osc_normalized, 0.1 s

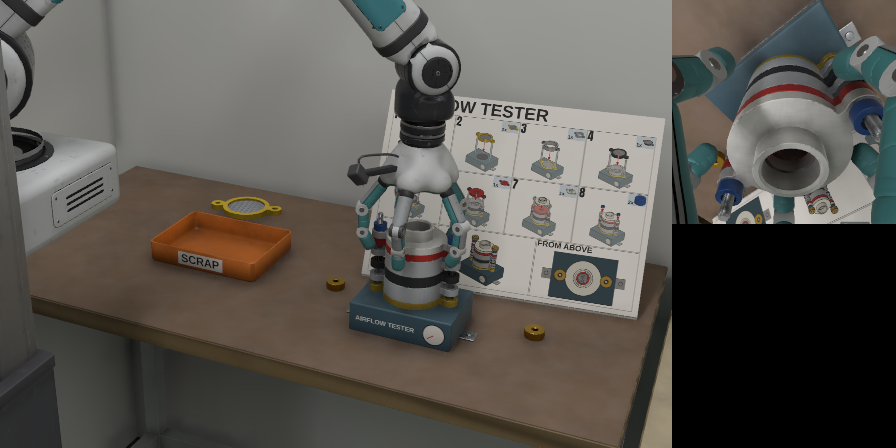R 380 -434 131, 0 1 -100, 100 -4 0, 107, tips 0 -62 146, 59 -19 146, 36 50 146, -36 50 146, -59 -19 147. Camera -783 -767 690, 85 33 -40, 37 -93 2

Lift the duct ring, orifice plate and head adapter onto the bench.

[-0.002, -0.001, -0.010, 0.000, 0.000, 0.000, -0.26, 0.000, 0.025, 0.000, -0.019, 0.006, 0.000, -0.013, -0.019, 0.000, 0.013, -0.019, 0.000, 0.025, 0.006, 0.000]
